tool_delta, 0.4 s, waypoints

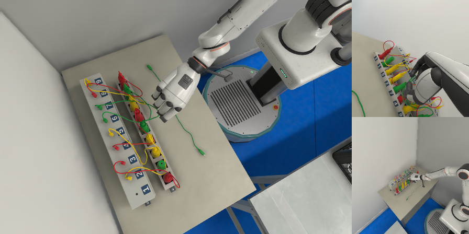R 14 700 248, -39 91 -16, -44 -34 -83, 8, tips 24 45 155, 25 88 157, 9 62 105, -14 57 94, -31 56 84. Base. Camera 891, 7 95 31, 100 -7 0

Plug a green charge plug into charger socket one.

R646478553519550521499t500500500i500500500m500500500r500500499l501500499 B500500500
